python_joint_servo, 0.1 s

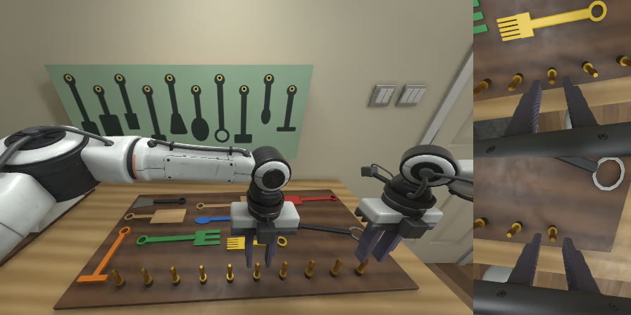R joints 106 71 -101 115 -84 91 -136, 398 -336 97, 0 0 -100, 0 -100 0, 34. L joints 104 3 -98 92 104 -83 86, 389 -57 97, -1 0 -100, 0 -100 0, 34. Torso joints 313. Base. Head -1 27. Camera 162 -1 492, 89 -1 -45, -1 -100 0
right.servo_j([1.850, 1.236, -1.769, 2.004, -1.463, 1.593, -2.381])
right.gripper.move(0.034)
left.servo_j([1.810, 0.058, -1.707, 1.597, 1.814, -1.447, 1.509])
left.gripper.move(0.034)
torso.move(0.313)
base.move(0.000, 0.000, 0.000)
head.move(-0.012, 0.471)

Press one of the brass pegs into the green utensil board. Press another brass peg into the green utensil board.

right.servo_j([1.850, 1.236, -1.769, 2.004, -1.463, 1.595, -2.379])
left.servo_j([1.810, 0.061, -1.706, 1.600, 1.812, -1.444, 1.509])
